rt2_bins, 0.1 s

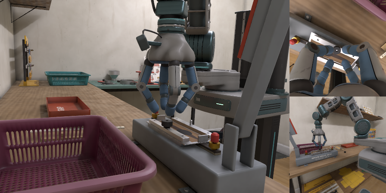R 532 239 129, -1 0 -100, -45 -89 0, 37, tips 0 -28 158, 28 0 157, 0 28 157, -28 0 158. Camera 871 663 230, -54 -83 -15, -84 54 3

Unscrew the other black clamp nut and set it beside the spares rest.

0 128 128 128 128 128 128 196 128 128 128 128 128 128 128 128 128 128 128 128
